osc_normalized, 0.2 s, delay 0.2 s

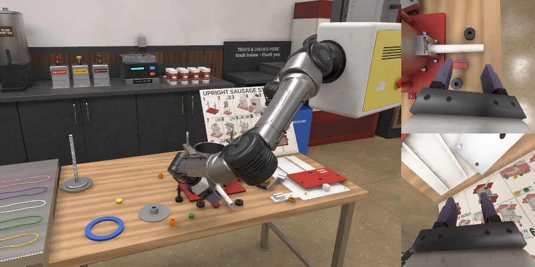R 412 -50 188, 1 0 -100, 61 79 1, 48. L 233 433 74, -12 -67 -73, -90 39 -21, 59. Base. Camera -524 1037 631, 77 -55 -33, -58 -81 1

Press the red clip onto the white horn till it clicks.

[0.000, 0.000, 0.000, 0.000, 0.000, 0.000, -0.03, 0.028, -0.010, -0.015, -0.001, 0.069, 0.031, -0.26, 0.000, 0.000, 0.000]
